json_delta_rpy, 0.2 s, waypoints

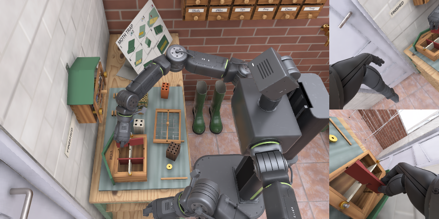R 608 20 952, 26 0 -97, 0 100 0, 1, tips 12 30 105, 20 43 106, 5 45 105, -8 36 47, -18 35 43. L 447 353 1138, 0 0 -100, -100 0 0, 81, tips 13 11 103, 20 -89 104, 6 -90 105, -8 -34 56, -18 -33 50. Base. Camera 457 539 1953, -3 -56 -83, -100 4 1

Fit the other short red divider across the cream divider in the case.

{"right": {"position": {"x": 0.0, "y": 3.4, "z": -13.3}, "rotation": {"roll": 0.3, "pitch": -0.2, "yaw": 0.0}, "thumb": {"thumb_x": 4.0, "thumb_y": 15.8, "thumb_z": -5.6}, "index": {"index_x": -1.1, "index_y": -4.4, "index_z": -2.1}, "middle": {"middle_x": -0.5, "middle_y": -6.4, "middle_z": -3.0}, "ring": {"ring_x": -0.1, "ring_y": 0.2, "ring_z": -0.3}, "little": {"little_x": 0.3, "little_y": 0.0, "little_z": 0.0}}, "left": {"position": {"x": -0.2, "y": -0.9, "z": 0.3}, "rotation": {"roll": 0.1, "pitch": 0.0, "yaw": 0.0}, "thumb": {"thumb_x": -0.1, "thumb_y": -0.3, "thumb_z": 0.1}, "index": {"index_x": 0.1, "index_y": -0.1, "index_z": 0.0}, "middle": {"middle_x": 0.1, "middle_y": 0.0, "middle_z": 0.0}, "ring": {"ring_x": 0.2, "ring_y": 0.0, "ring_z": 0.8}, "little": {"little_x": 0.6, "little_y": -0.1, "little_z": 0.4}}, "base": {"forward": 0.0, "left": -0.1, "turn_left": 0.0}}
